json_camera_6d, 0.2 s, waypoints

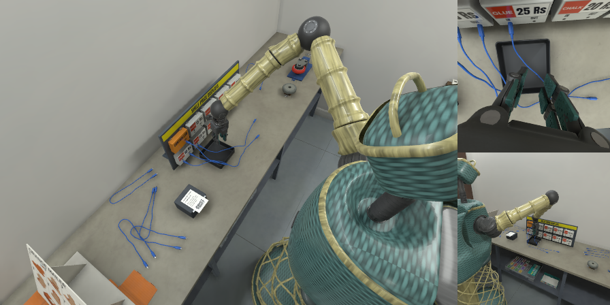R -50 -79 1262, -3 52 85, 81 -49 33, 34. Base. Camera 1912, -4 -59 -81
{"arm": {"position": [-0.050, -0.079, 1.262], "rotation": [-0.593, -0.697, 0.404, 0.805, -0.494, 0.328], "gripper": 0.034}, "base": [0.000, 0.000, 0.000]}

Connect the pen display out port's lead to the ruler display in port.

{"arm": {"position": [-0.006, -0.089, 1.277], "rotation": [-0.333, -0.805, 0.491, 0.943, -0.290, 0.164], "gripper": 0.034}, "base": [0.000, 0.000, 0.000]}
